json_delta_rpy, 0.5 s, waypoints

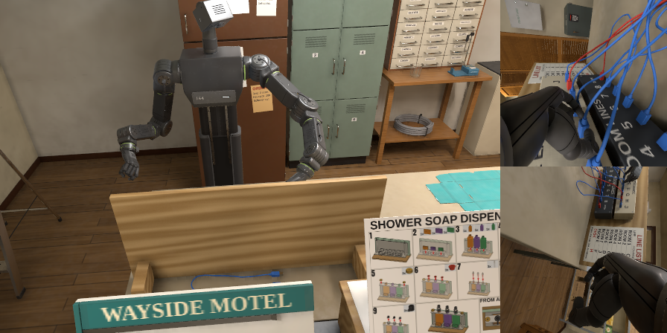R 417 -380 152, 55 -48 -68, 65 76 0, 16, tips 14 19 91, 14 60 91, 5 37 62, -8 34 55, -18 33 50. L 714 264 195, 69 -2 -72, -1 100 -4, 13, tips 16 -21 91, 15 -54 93, 6 -38 53, -9 -37 47, -18 -35 42. Base. Camera 1722 93 1019, -84 3 -54, 6 100 -4

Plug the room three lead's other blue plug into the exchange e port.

{"right": {"position": {"x": -0.3, "y": 0.6, "z": 0.5}, "rotation": {"roll": -0.1, "pitch": 0.0, "yaw": 0.0}, "thumb": {"thumb_x": 0.0, "thumb_y": 0.1, "thumb_z": 0.0}, "index": {"index_x": -0.5, "index_y": 0.8, "index_z": -0.4}, "middle": {"middle_x": 0.0, "middle_y": 0.0, "middle_z": -0.8}, "ring": {"ring_x": 0.0, "ring_y": 0.0, "ring_z": 0.1}, "little": {"little_x": 0.2, "little_y": 0.0, "little_z": 0.1}}, "left": {"position": {"x": -13.5, "y": 0.6, "z": -1.9}, "rotation": {"roll": -0.1, "pitch": 0.0, "yaw": -0.1}, "grip": 0.11, "thumb": {"thumb_x": -0.9, "thumb_y": -4.1, "thumb_z": -0.4}, "index": {"index_x": 0.0, "index_y": -1.0, "index_z": -1.0}, "middle": {"middle_x": 0.0, "middle_y": 0.3, "middle_z": 6.2}, "ring": {"ring_x": 0.1, "ring_y": 2.8, "ring_z": 5.7}, "little": {"little_x": -0.2, "little_y": 1.0, "little_z": 3.7}}}
